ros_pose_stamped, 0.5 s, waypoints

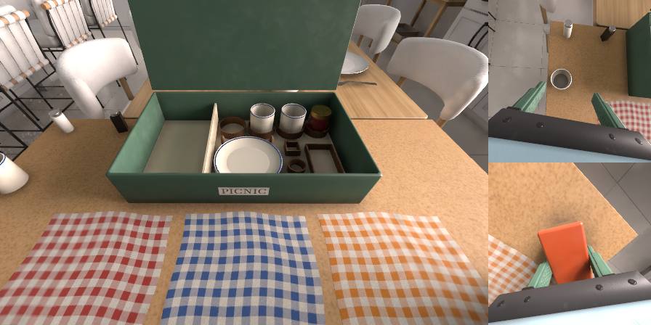R 268 -484 39, 1 0 -100, -60 -80 -1, 60. L 486 533 183, 46 -10 -88, -18 -98 2, 88. Base. Head 0 48. Camera 241 0 392, 67 0 -74, 0 -100 0
right_pose: {position: {x: 0.2678, y: -0.4843, z: 0.0390}, orientation: {x: -0.949, y: 0.315, z: -0.003, w: 0.003}}
right_gripper: {position: 0.0598}
left_pose: {position: {x: 0.4860, y: 0.5327, z: 0.1826}, orientation: {x: 0.967, y: -0.085, z: 0.239, w: 0.030}}
left_gripper: {position: 0.0884}
base: {forward: 0.0000, left: 0.0000, turn_left: 0.000}
head: {pan: -0.001, tilt: 0.839}

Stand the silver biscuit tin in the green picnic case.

right_pose: {position: {x: 0.2827, y: -0.4783, z: 0.0799}, orientation: {x: -0.949, y: 0.315, z: -0.003, w: 0.003}}
right_gripper: {position: 0.0498}
left_pose: {position: {x: 0.4860, y: 0.5327, z: 0.1826}, orientation: {x: 0.967, y: -0.084, z: 0.239, w: 0.030}}
base: {forward: 0.0000, left: -0.0002, turn_left: 0.000}
